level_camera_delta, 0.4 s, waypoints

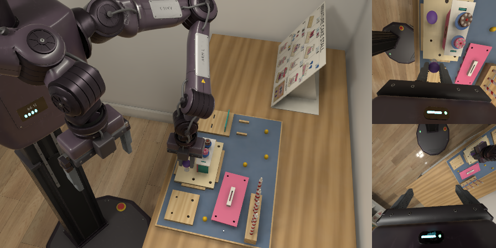R -176 594 402, 0 100 0, 70 0 72, 110. L -19 992 675, 0 100 0, 97 0 -24, 26. Base. Camera 1114, -2 76 65, 100 2 0

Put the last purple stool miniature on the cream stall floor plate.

R500500500 L498520553500500500474 B500500500
